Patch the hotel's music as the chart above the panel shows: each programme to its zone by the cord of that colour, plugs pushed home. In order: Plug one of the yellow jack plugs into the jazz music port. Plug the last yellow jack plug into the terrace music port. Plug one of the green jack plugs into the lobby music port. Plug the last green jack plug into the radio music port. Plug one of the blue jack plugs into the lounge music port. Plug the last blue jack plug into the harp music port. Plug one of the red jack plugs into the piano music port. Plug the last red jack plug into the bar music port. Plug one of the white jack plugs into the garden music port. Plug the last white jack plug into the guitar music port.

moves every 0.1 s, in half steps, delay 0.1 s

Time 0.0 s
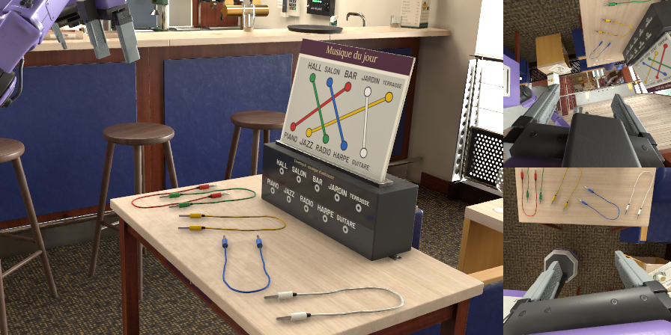C518 R437545562520597514570496429094e395547500 L390549681549562439587466536094e286547718

hold
B501500497
B503500491
B506500481
B510500470
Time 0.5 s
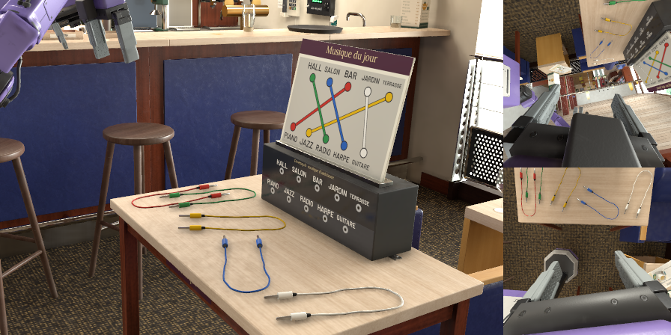C518 R437544561520597514569496428094e395547499 L391548680549562438587466535094e287547718

R504502497 B513500460
L506500497 B517499451
B519499443
R500500498 B522499435
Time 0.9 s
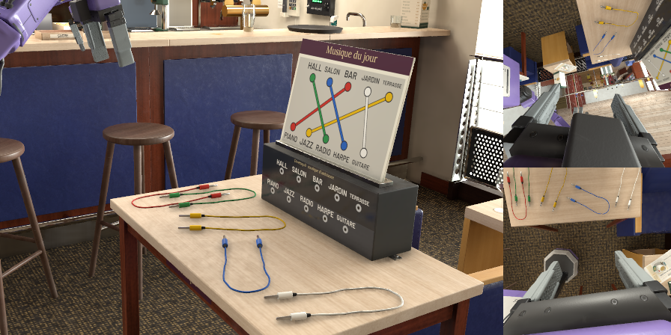C518 R438545550521597512562496422094e389547493 L404549674542562434590466526094e304547722

R500500498 B524498429
B526498422
R499500496 L502500498 B527498418
B528498416
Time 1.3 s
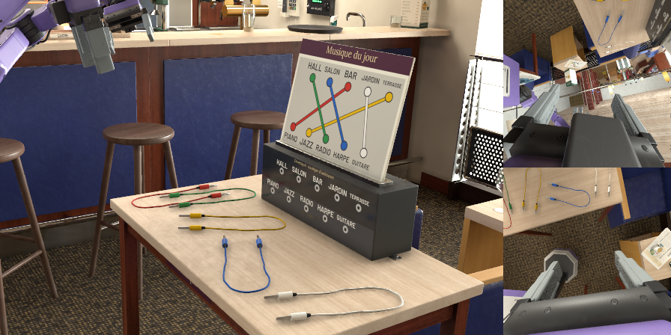C518 R435545526524597507543496410094e377547482 L429549654527562426594466506094e338546723

B530498412
L500500498 B530497410
B530497410
B530497412
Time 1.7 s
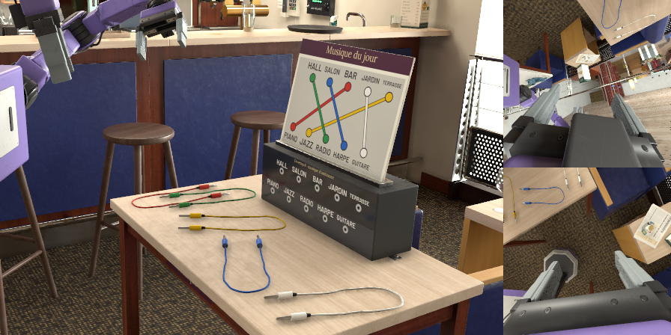C518 R426545501525597501520496402094e359547473 L452549626508562422593466483094e379546716

B529498417
B528498419
B526498423
B524498427
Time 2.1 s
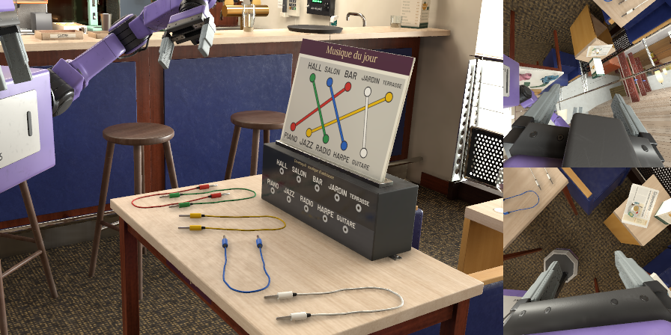C518 R413545480524597496497496400094e341547468 L466549596490562422586467462094e417546700

R500500500 B522498435
B519498442
B517499451
L499500504 B513499460
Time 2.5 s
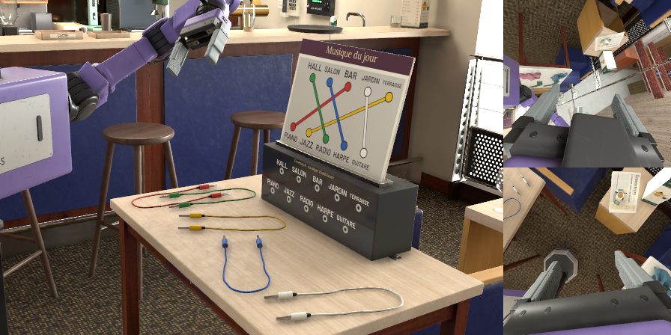C518 R400545467523597492481496402094e325547467 L472549573477562425579467448094e443546680

R501498504 B510499470
B507499479
L499498504 B504499489
B503499500
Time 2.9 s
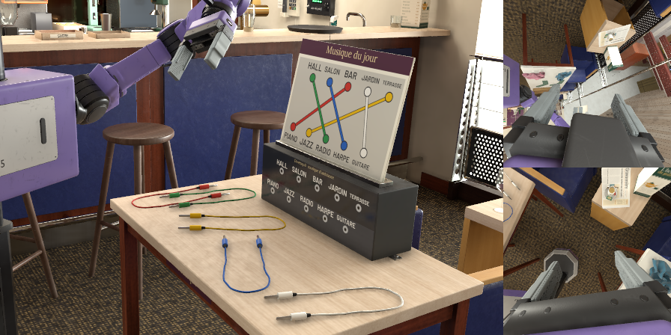C518 R393545461522597490472496404094e318547468 L473549560470562427574466441094e455546670

R502500502 B504499511
L501500504 B509500523
B514500536
B519500547
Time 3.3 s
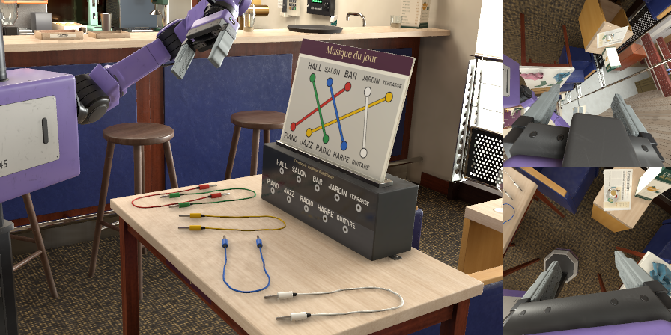C518 R396545461523597490474496404094e322547466 L475548562472562427575466443094e455546671

R508500501 L506502501 B522501558
B526501567
R503498504 L501500506 B529502576
B532502582
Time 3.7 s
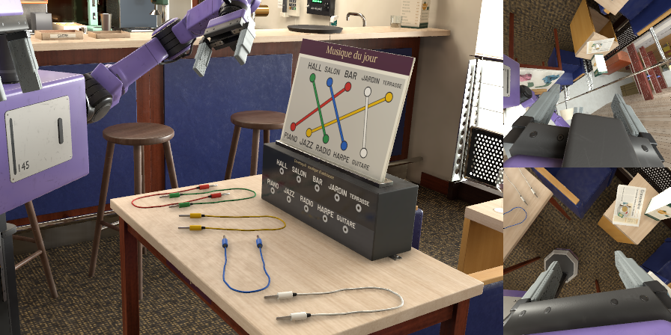C518 R427545465524597494490496401094e347547459 L487549578484562423583466456094e450547680

B533503589
R505500503 B535503590
B536503592
L498498502 B536503591
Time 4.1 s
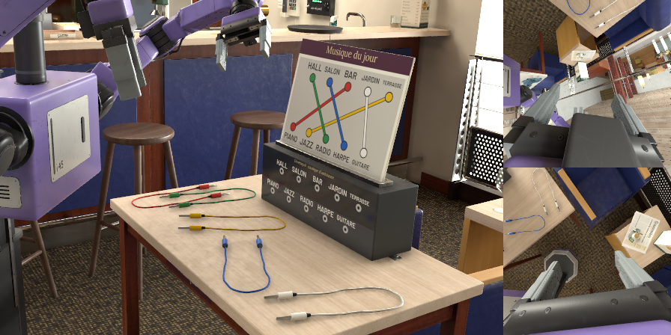C518 R466545480525597500513496401094e389547455 L499549603502562422591466476094e439547694

B535503591
B534503587
B532503581
B530503574
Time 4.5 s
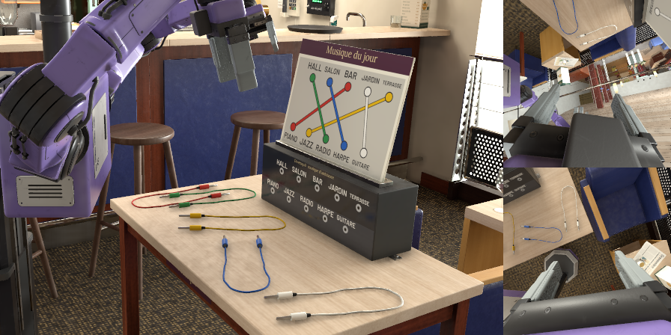C518 R502545504524597505536496407094e433547462 L505549632521562424594466498094e425547706

R498500498 B527502566
L498500498 B523502556
R497500496 B519502546
B514501536
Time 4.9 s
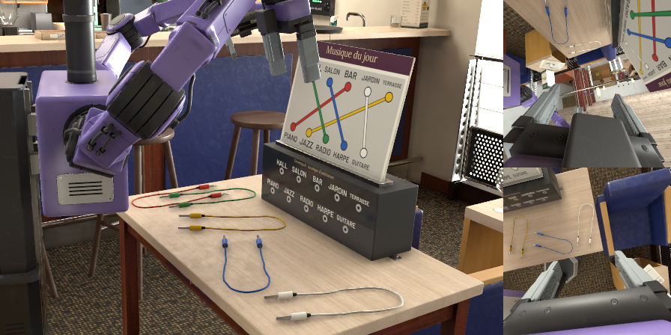C518 R524545527522597509552496415094e465547474 L504549653534562429593467515094e412547712

R495498497 L497498496 B510501523
R495498495 L499498496 B505501511
L499498494
hold
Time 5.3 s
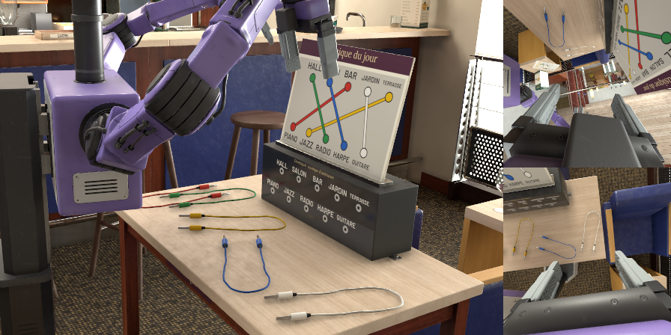C518 R530545535522597511557496418094e478547480 L503549660538562431592467521094e406547714

hold
L500500500
hold
hold
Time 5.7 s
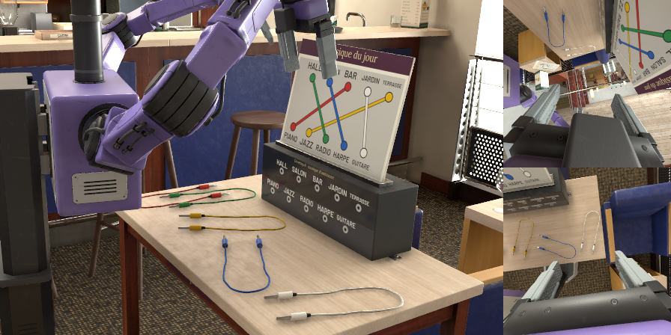C518 R530545534522597511557496418094e477547480 L503549659538562431592466520094e407547714

hold
hold
L493524497507486505460 B500500500
L485554496516472510460
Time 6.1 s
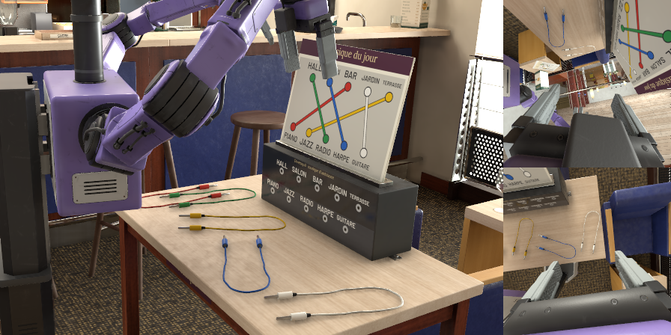C518 R530545534522597511557496418094e477547480 L503549659538562431592466520094e407547714

L475596494528450520460
L462626492535434529472
L452654490541420538500e465496498
L445668489542414544500e493492495
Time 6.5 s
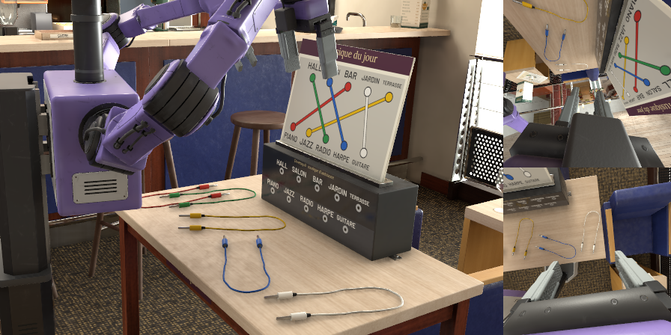C518 R530545534522597511557496418094e477547480 L501560659545572447589471535029e401547714

L441676489541410550500e522476486
L437676488535410555500
L435676486530410558500
L430674483524412561500
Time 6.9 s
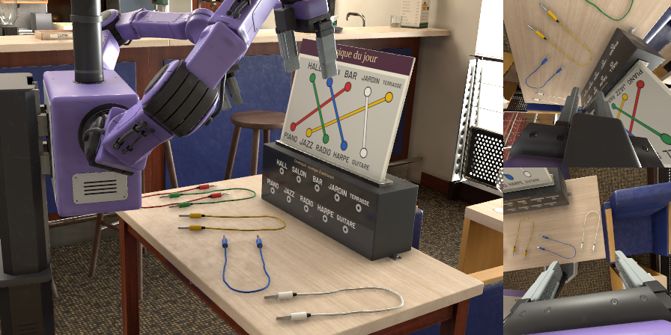C518 R530545534522597511557496418094e477547480 L491590657537592489568482571029e402545713

L428674481518414562500
L429672477512418563500
L431672475506422564500
L435668474500426563500
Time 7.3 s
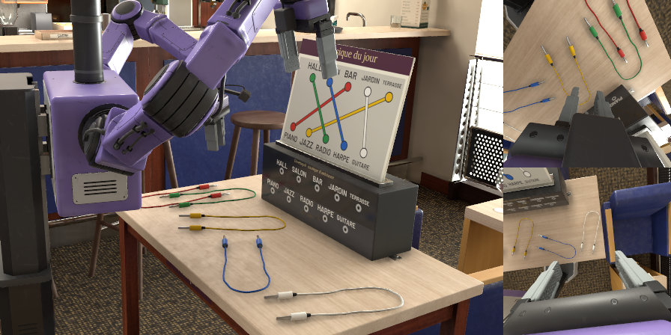C518 R530545534522597511557496418094e477547480 L482614654509599508539489592029e417538706

L443656475495434556500
L452640478491442546500
L467614481491456534500
L478588487492468524500
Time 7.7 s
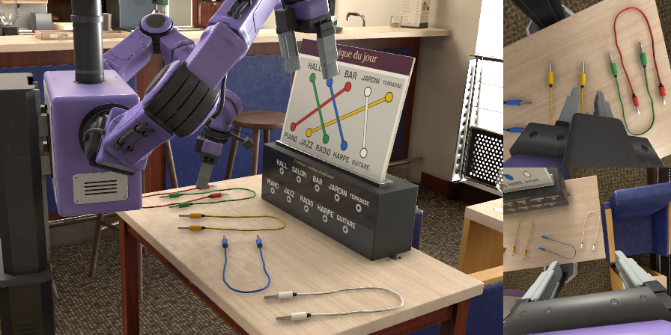C518 R530545534522597511557496418094e477547480 L472639650475597504504497600029e436546702

L489554492494482515500
L493528497
L498510498498496502500
hold
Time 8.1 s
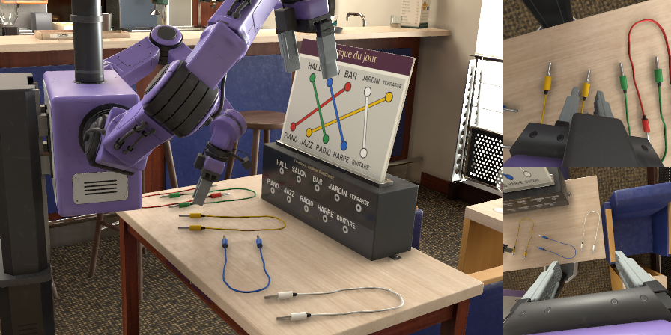C518 R530545534522597511557496418094e477547480 L470650649464593497491500600029e442553703

hold
hold
L498520500
L498540498
